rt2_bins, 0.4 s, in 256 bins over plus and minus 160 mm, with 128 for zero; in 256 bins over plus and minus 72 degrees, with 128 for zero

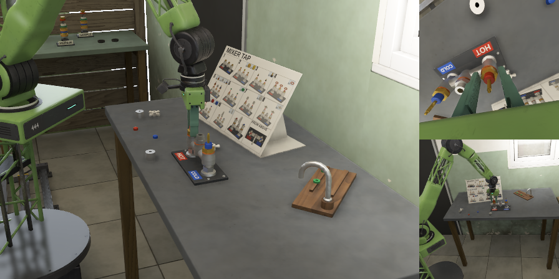R 762 -114 74, 0 0 -100, -50 86 0, 37. Base. Camera 1260 -1302 616, -32 86 -40, 93 35 0

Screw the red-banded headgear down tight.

0 128 128 128 128 128 191 164 128 128 128
